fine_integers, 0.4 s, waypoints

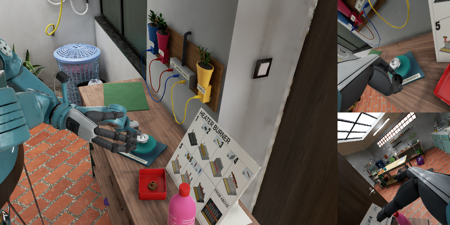R 507 -107 450, 92 30 -25, 31 -95 -3, 96, tips 15 -12 123, 21 106 124, 4 106 125. L 502 252 112, 1 0 -100, -32 -95 0, 15, tips 15 -25 124, 16 -66 125, 6 -44 64. Base. Camera 559 -697 877, 7 84 -54, 100 -6 5
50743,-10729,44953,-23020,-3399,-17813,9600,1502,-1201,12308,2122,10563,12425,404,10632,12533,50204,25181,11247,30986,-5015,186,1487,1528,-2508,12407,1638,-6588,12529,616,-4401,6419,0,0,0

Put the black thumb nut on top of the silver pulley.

50768,-10748,44934,-23021,-3397,-17806,9600,1500,-1198,12308,2123,10560,12426,403,10630,12534,52319,30393,12951,31429,-461,19,46,1714,-4436,11831,1853,-4679,11916,615,-4399,6293,-2,3,0
